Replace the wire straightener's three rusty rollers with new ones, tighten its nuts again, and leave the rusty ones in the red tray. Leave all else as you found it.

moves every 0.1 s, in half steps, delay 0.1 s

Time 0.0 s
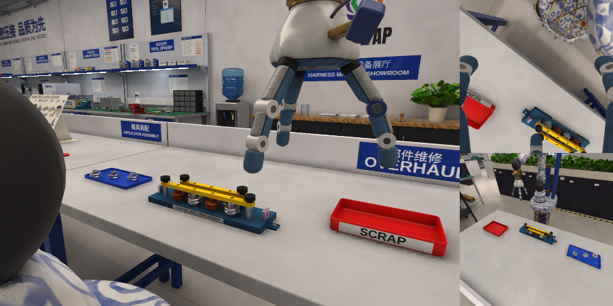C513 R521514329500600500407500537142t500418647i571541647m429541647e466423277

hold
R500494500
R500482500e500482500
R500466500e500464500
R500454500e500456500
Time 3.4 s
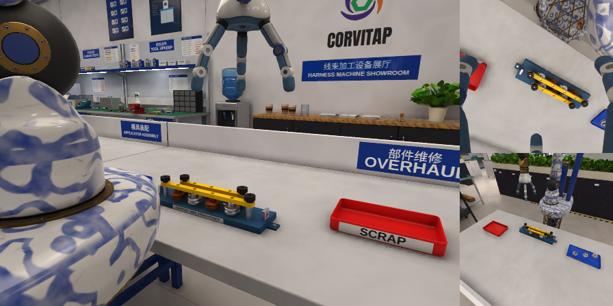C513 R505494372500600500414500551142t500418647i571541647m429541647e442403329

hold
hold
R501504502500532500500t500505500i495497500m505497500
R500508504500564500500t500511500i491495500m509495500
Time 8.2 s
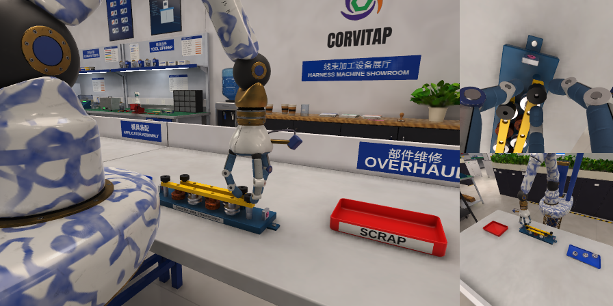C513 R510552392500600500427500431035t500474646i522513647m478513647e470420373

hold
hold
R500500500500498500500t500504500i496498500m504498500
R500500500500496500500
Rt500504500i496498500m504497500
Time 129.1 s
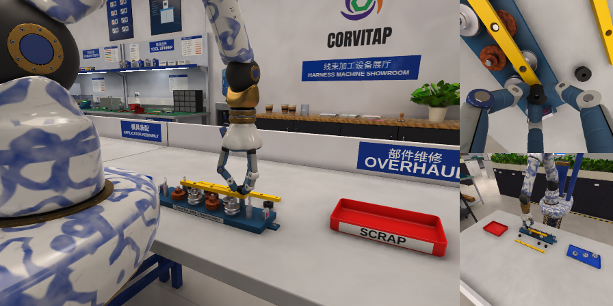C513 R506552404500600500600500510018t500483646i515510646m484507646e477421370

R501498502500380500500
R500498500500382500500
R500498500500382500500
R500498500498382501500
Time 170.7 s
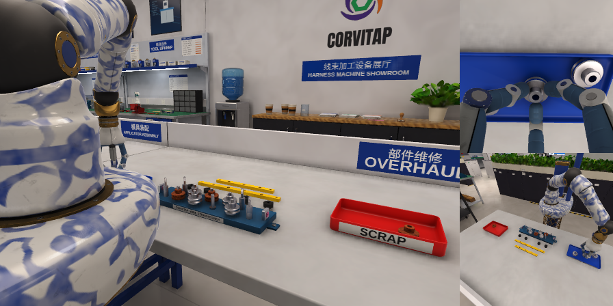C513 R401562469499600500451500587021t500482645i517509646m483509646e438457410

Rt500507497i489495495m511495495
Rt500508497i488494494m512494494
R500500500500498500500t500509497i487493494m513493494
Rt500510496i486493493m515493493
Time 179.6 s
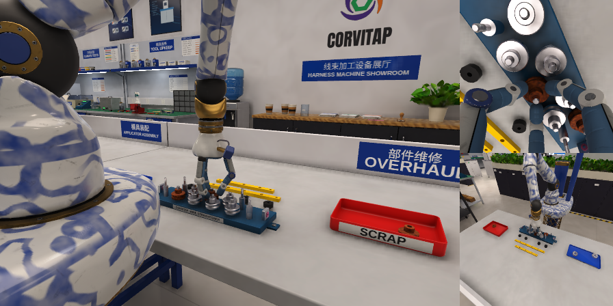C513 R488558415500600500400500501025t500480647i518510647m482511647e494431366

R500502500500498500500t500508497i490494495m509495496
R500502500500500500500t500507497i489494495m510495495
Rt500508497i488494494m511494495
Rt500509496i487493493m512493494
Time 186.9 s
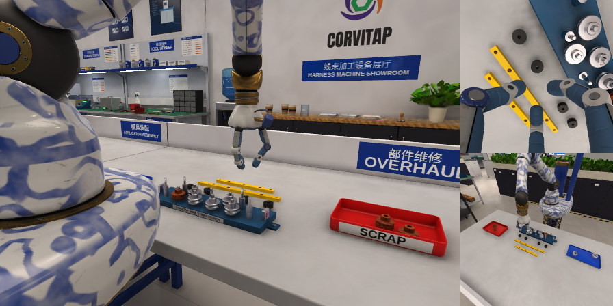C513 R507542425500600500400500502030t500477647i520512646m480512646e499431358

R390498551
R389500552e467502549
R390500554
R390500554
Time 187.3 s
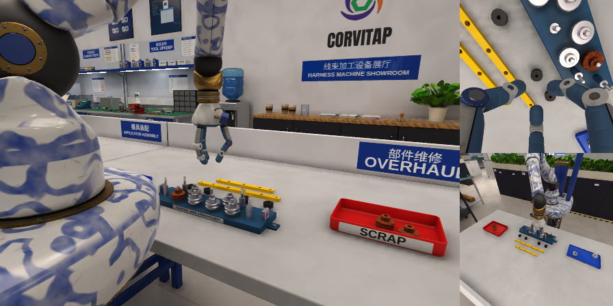C513 R482542436500600500400500502030t500477647i520512646m480512646e491430370

R389500552
R387500553
R390500554
R391500553
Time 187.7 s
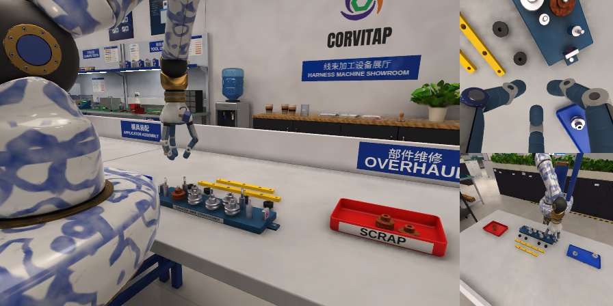C513 R458542448500600499400500502030t500477647i520512646m480512646e481433383

R389500552
R389506552
R392516550
R409530544e451548550
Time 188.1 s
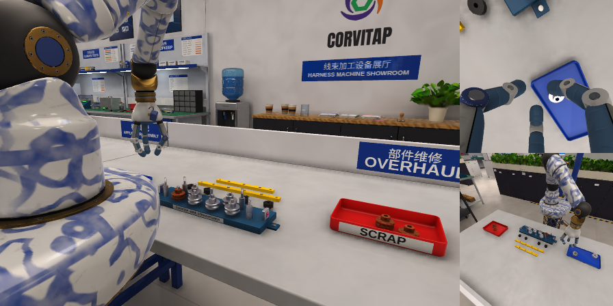C513 R433543459500600499400500502030t500477647i520512646m480512646e468439395

R429542534
R456548521
R479546511
R493526504
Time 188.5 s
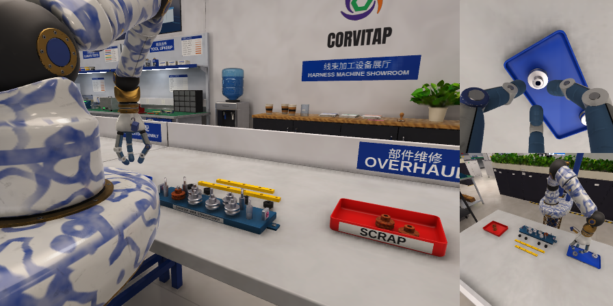C513 R420552465500600499400500502030t500477647i520512646m480512646e458449405

R500508500
hold
hold
hold
hold
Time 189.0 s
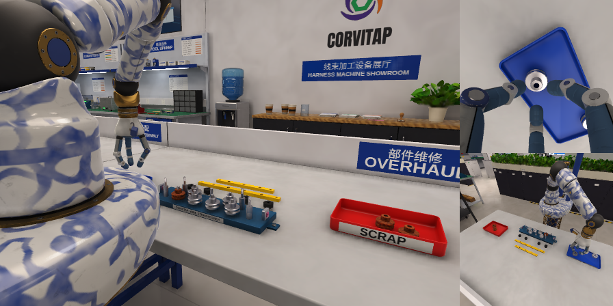C513 R419554465500600500400500502030t500477647i520512646m480512646e458451406

R498518501
R498534501
R498538501
R500530500
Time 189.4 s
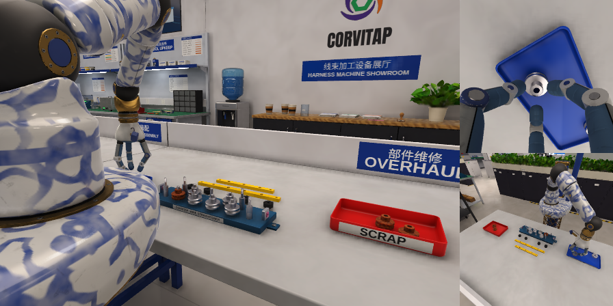C513 R419559466500600500400500502030t500477647i520512646m480512646e457453407

R500516500
hold
R500500500
hold
Rt500503500i498499500m502499500
R500500500500498500500t500505500i496497500m504498500
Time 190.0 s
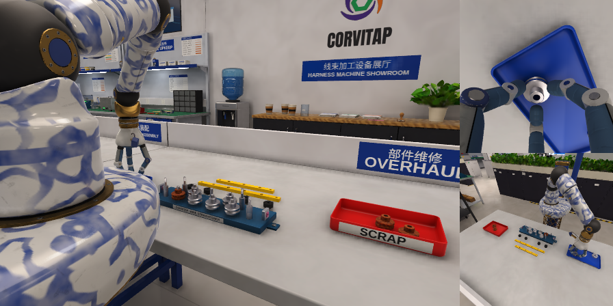C513 R419562466500600500400500502030t500477647i520512646m480512646e457456408

Rt500506500
Rt500500499i501500500m504498500
R500500500500502500500t500504498i496497498m504497498
R500502500500500500500t500508497i490494496m509495496
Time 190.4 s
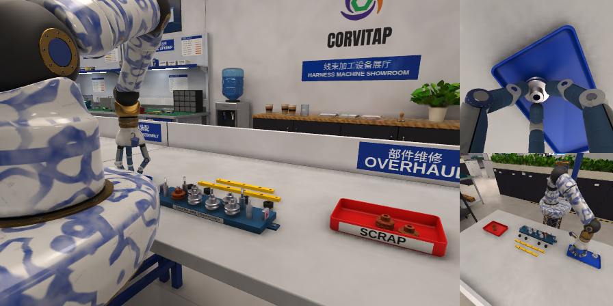C513 R419562466500600500400500501024t500480647i518511647m483510647e457456408

R502502499500498500500t500509497i489494495m509494495
R502500499500500500500t500508497i489494495m510495495
R500502500500502500500t500509496i488493494m511494494
R500502500500500500500t500510496i487492494m512493494
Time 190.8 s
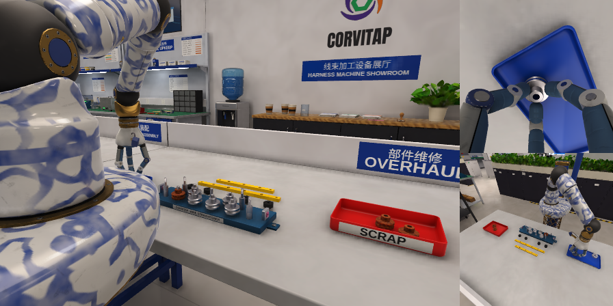C513 R419562466500600500400500501021t500483646i517510646m484509646e457456408

R500502500500498500500t500511495i486492493m513493493
R500500500i485491492m514492493
R500496500500502500500t500512494i484490491m515492492
R500488500t500513494i483490491m516491491
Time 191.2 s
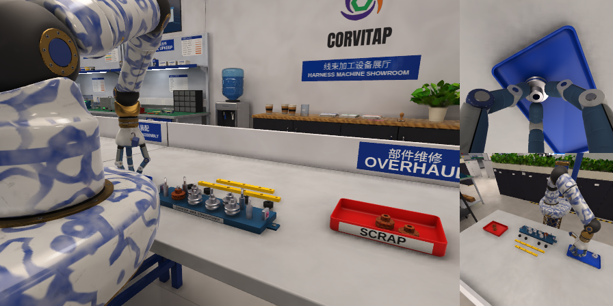C513 R419562466500600500400500501021t500483646i517510646m484509646e457456408

R501474497501502502500t500514493i482489490m517490490
R504452495t500515493i481488489m518490489
R512432492t500516492i480488488m519489488
R526428481
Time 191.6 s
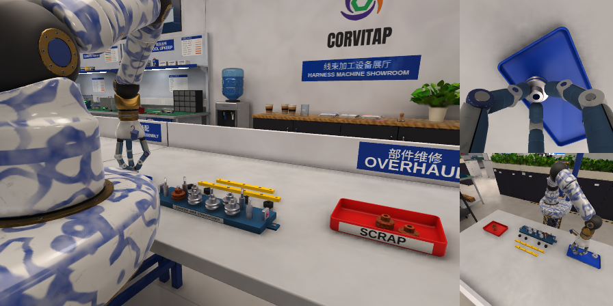C513 R420555465499600500400499502021t500483646i517510646m484509646e458452406

R544434465
R567450448
R585464436e557446440
R597480429e561452435
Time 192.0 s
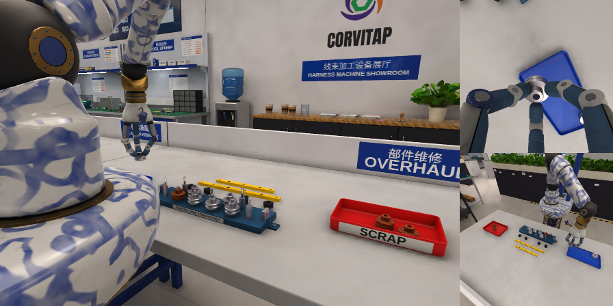C513 R431542456499600501400499502021t500483646i517510646m484509646e464439397

R599492425e555458434
R603498423e549464431
R603498423e546468430
R603500423e541472431
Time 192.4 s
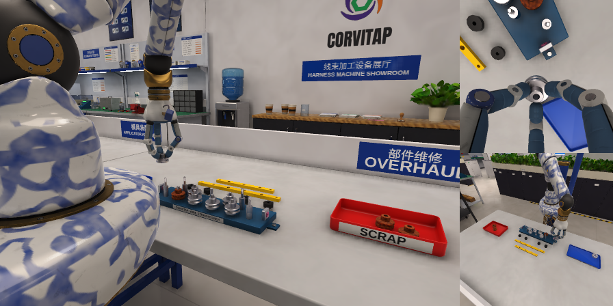C513 R453540441499600501400499502021t500483646i517510646m484509646e477429382

R601500421e537476431
R600502422e534480434
R596506427499500498500e530488438
R583514437
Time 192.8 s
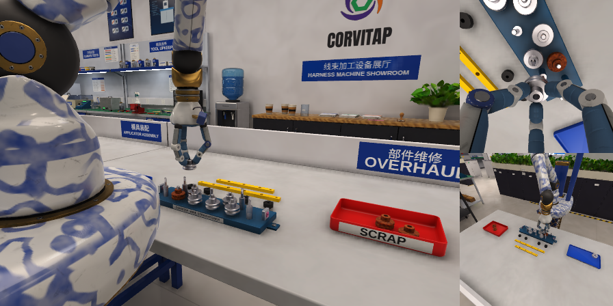C513 R475541424499600501400499502021t500483646i517510646m484509646e485423366

R566520451
R541526471
R519530485
R504520495
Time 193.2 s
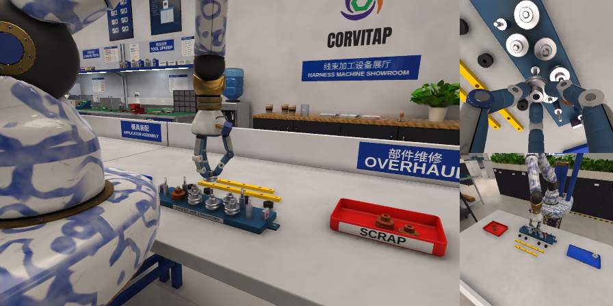C513 R488546415499600501400499502021t500483646i517510646m484509646e490424358

R499506498
R500500500
hold
hold
R500502500
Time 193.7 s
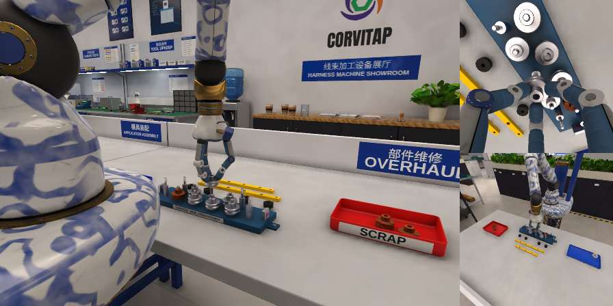C513 R488548415500600500400500502021t500483646i517510646m484509646e491425360

R498506501
R499510503
R500512500
R500510500
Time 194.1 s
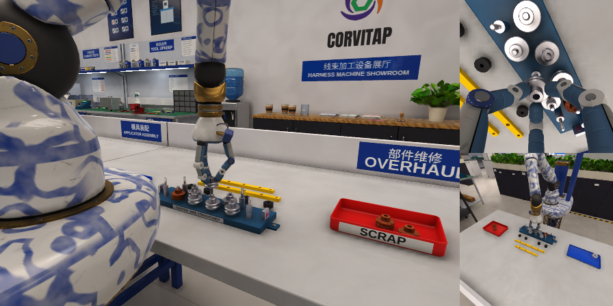C513 R488549415500600500400500502021t500483646i517510646m484509646e492426361

R500508500
hold
hold
hold
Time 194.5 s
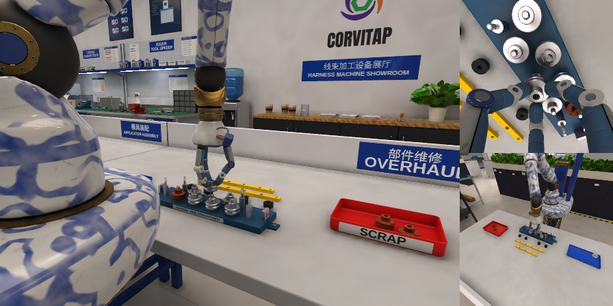C513 R488551415500600500400500502021t500483646i517510646m484509646e492427362

R500510500
R500522500
R500526500
R500524500
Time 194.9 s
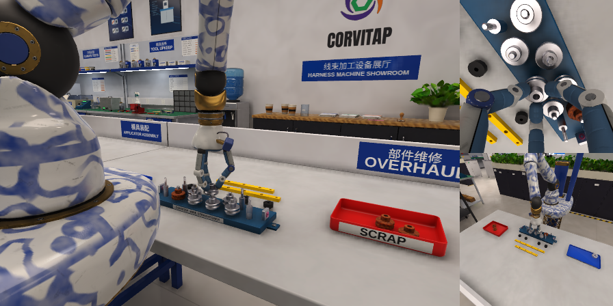C513 R488555415500600500400500502021t500483646i517510646m484509646e493428363

R500518500
R500512500
hold
hold
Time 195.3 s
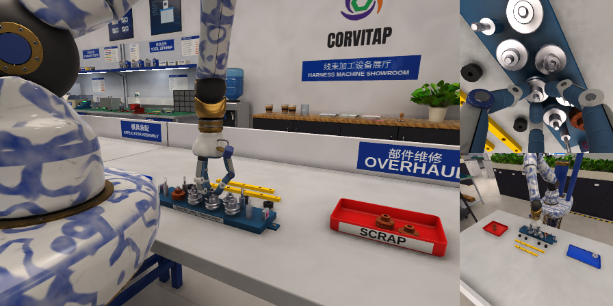C513 R488558415500600500400500502021t500483646i517510646m484509646e494430366

hold
R500500500500498500500t500514493i482489489m517490490
R500500500500496500500t500506497i490494495m509495495
R500500500500500500500t500497500i500499499m500500499
Rt500494500i503501500m496502500
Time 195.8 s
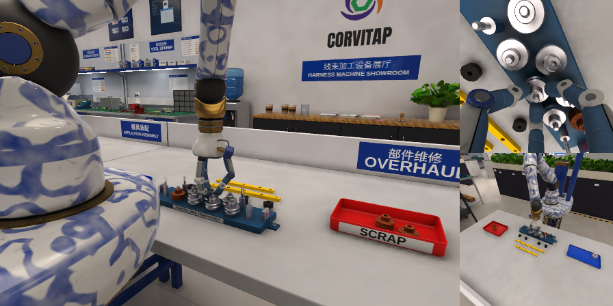C513 R488558415500600500400500501021t500483646i517510646m484509646e494430366

Rt500493501i504502500m496503501
R500498500500498500500t500495501
R500484500500500500500t500499501
R499466498500504500500i500501500
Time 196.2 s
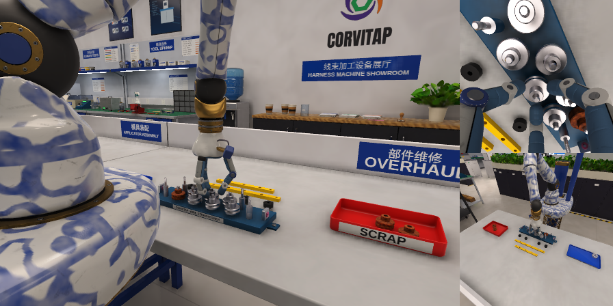C513 R488558415500600500400500501031t500476647i520512646m480511647e494430366

R497448499500506500500t500501500
R491438501500508500500i499500500
R465446505500514500500
R439464508498520501500
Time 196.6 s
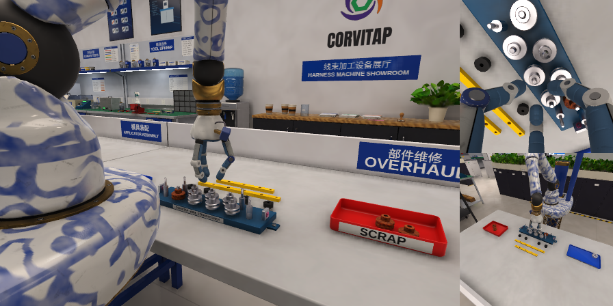C513 R486546415500600501400500507030t500477647i520512646m480512647e490424361

R418488512498522501500
R413510513500520500500
R435526510500518500500
R463534505501516502500
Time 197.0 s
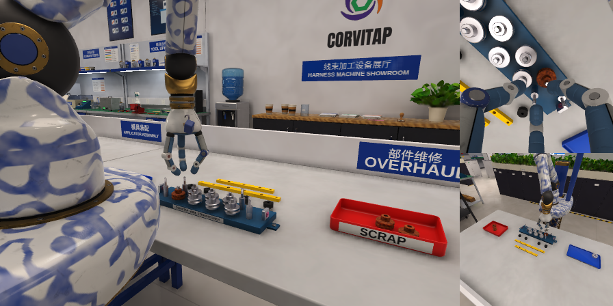C513 R469545417501600500402501522030t500477647i520512646m480512647e481420365

R487524501501510502500
hold
hold
R500500500
R500504500
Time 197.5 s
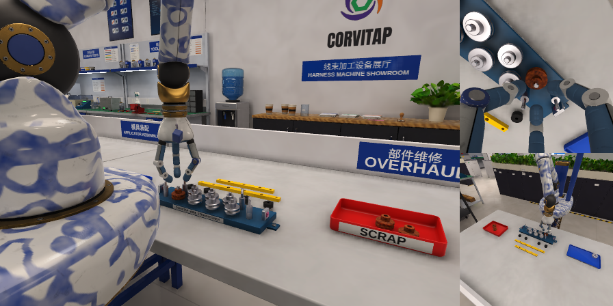C513 R466550418500600500404500528030t500477647i520512646m480512647e479422370

R500520500
R500536500
R501540502
R500534500
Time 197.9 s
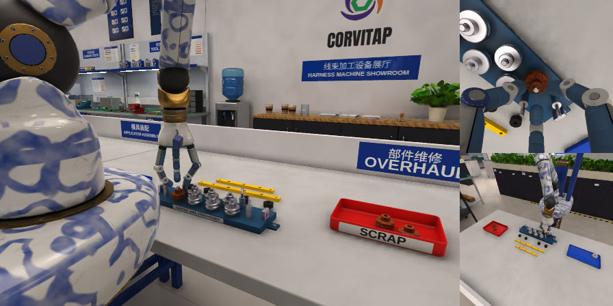C513 R466554418500600500404500528030t500477647i520512646m480512647e480424373

R500520500
R500506500
hold
hold
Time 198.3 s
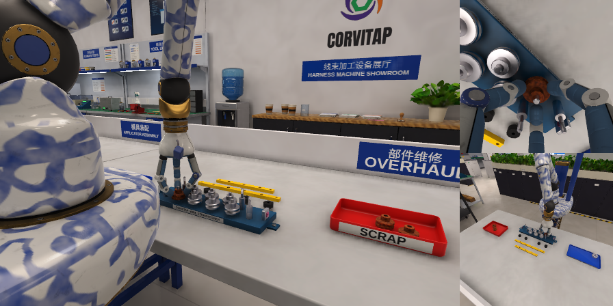C513 R466559418500600500404500528030t500477647i520512646m480512647e480427376

R500500500500498500500t500504500i498499500m503498500
R500500500500496500500t500506500i496497500m505497500
R500500500500500500500t500501500
Rt500504498i497498499m504498498
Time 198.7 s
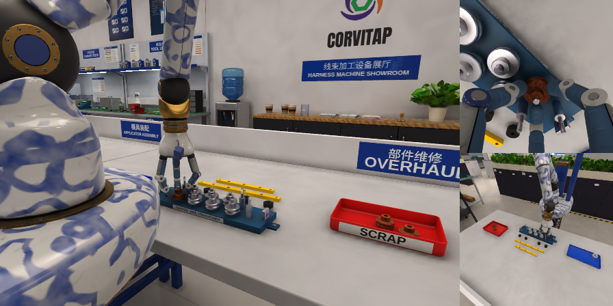C513 R466559418500600500404500526027t500479647i519511647m481511647e480427376

R500500500t500506497i494496497m507496496
R500500500500498500500t500508497i493496496m508495496
R500502500500500500500t500506498i493496497m508495497
R500502500500502500500t500506498i492496496m509495496
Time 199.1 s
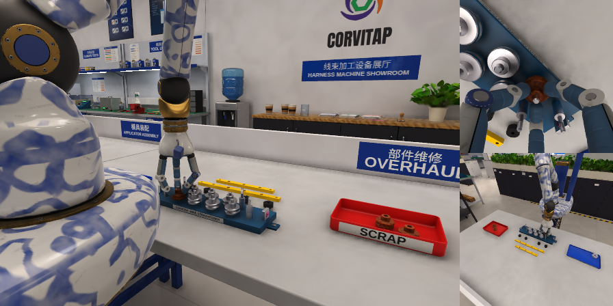C513 R466558418500600500404500527020t500483645i517509646m484509646e480427376

R502502499500500500500t500507497i490495495m510494495
R502502499500498500500t500508497i489494495m511494495
R500500500500500500500i488494494m512493494
R500498500500502500500t500509496i487493494m513492493
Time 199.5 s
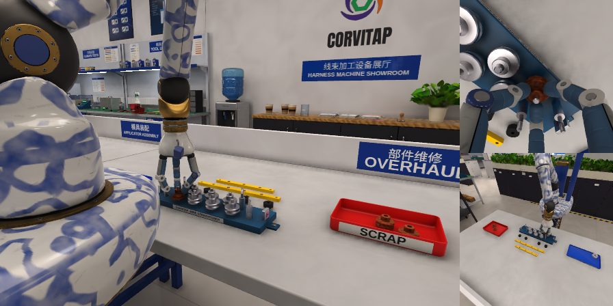C513 R466558418500600501404500527020t500483646i517509646m484509646e480427376

R500488500t500510495i486492493m514492492
R500478500500502500500t500511495i485492492m515491492
R500468500t500512494i484491491m516491491e507486477
R500464500i483491490m517490490
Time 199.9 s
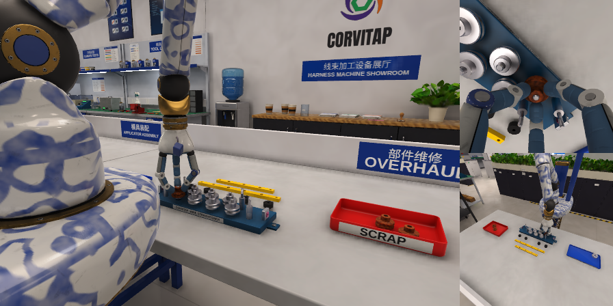C513 R466556418500600501404500528020t500483646i517509646m484509646e479425375

R502460499t500514493i482490489m518490489
R503460498i481489489m519489489
R516460495
R532462491
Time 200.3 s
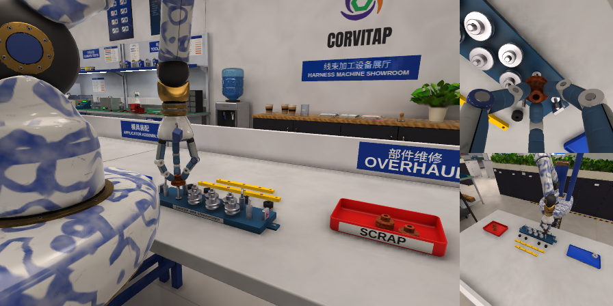C513 R466548418500600501404500528020t500483646i517509646m484509646e479421368

R560470483
R586480476
R608488469
R619494467
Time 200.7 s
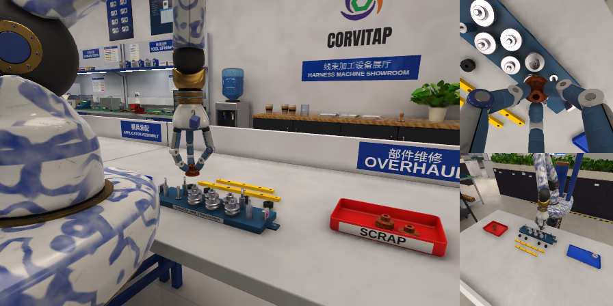C513 R479541414500600501404500528020t500483646i517509646m484509646e483419359

R621496466
R621498466
R622500465
R622500465
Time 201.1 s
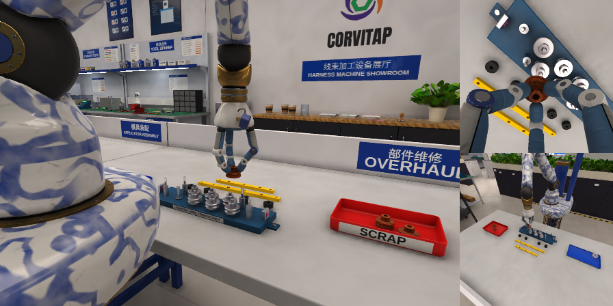C513 R505540407499600501404499528020t500483646i517509646m484509646e492421349

R622500465
R622500465499500498500
R619500464e546542471
R621500466
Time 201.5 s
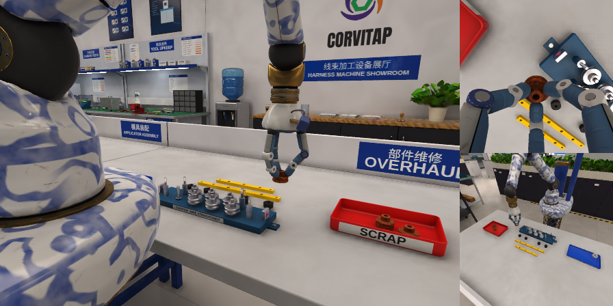C513 R531540400499600501404499528020t500483646i517509646m484509646e502428342

R621506466
R619514467
R602528473
R583540478
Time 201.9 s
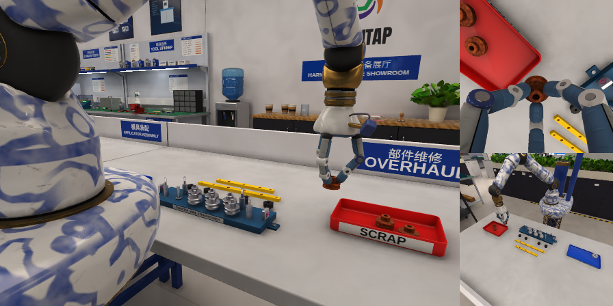C513 R558542393499600501404499528020t500483646i517509646m484509646e512440338

R552546486
R526544496
R507528500
R501510502
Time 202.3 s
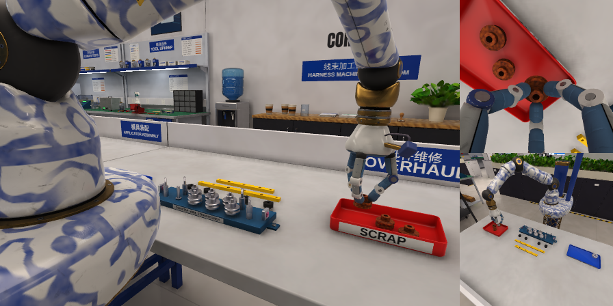C513 R571551389499600501404499528020t500483646i517509646m484509646e519451338

hold
hold
hold
hold
R499498503
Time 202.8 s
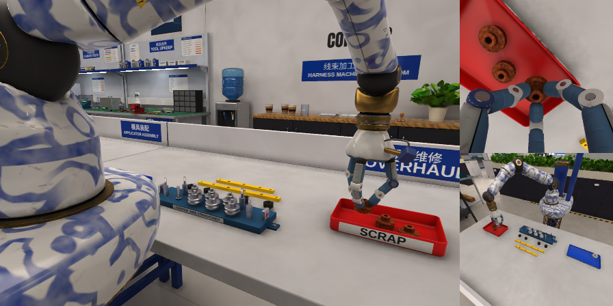C513 R571553389500600501404500528020t500483646i517509646m484509646e519452339

hold
R500498500
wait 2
R500510500
R500524500
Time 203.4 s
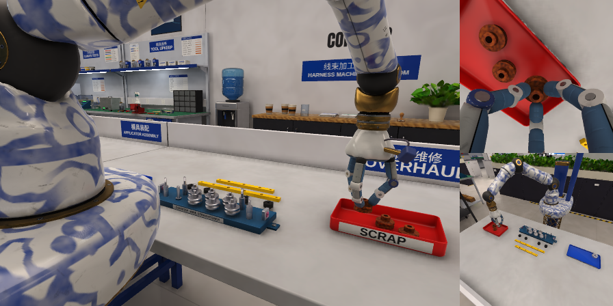C513 R571552389500600501404500528020t500483646i517509646m484509646e519452339

R500536500
R500538500
R500528500
R500520500
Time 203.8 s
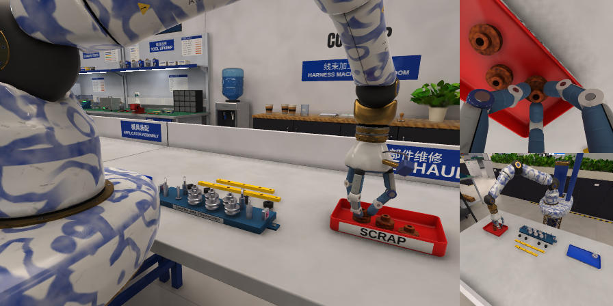C513 R571559389500600501404499528020t500483646i517509646m484509646e520455340

hold
hold
hold
R497500499500498500500t500513494i483490490m517490490
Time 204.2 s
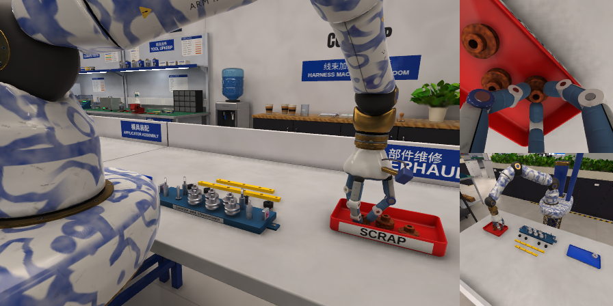C513 R571562389500600501404500528020t500483646i517509646m484509646e521457340

R498500501500496500500t500505497i491495495m509495495
R500498500500498500500t500497500i500500499m499500499
R500498500500502500500t500494500i503502500m496503500
Rt500493501i504503501m495503501
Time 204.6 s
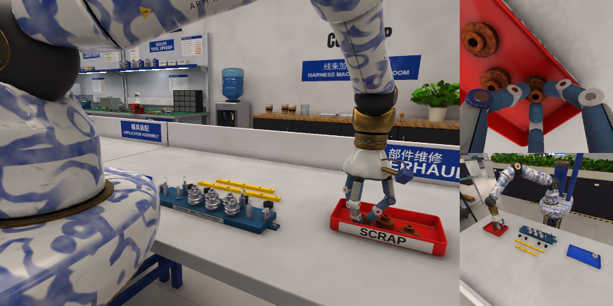C513 R571562389500600501404500527021t500482646i517509646m484509646e521457340

R500498500500498500500t500495501
R500484500500498500500t500498501m498501501
R498466501500502500500
R492444503
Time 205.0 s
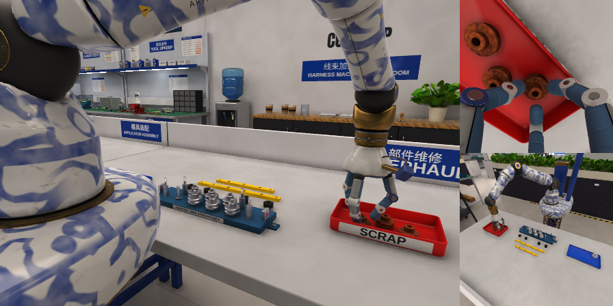C513 R571560389500600501404500527031t500476647i520512647m480512647e521456340

R481432507500502500500t500501500
R457434518e476450492
R434444530e470446498
R409462544
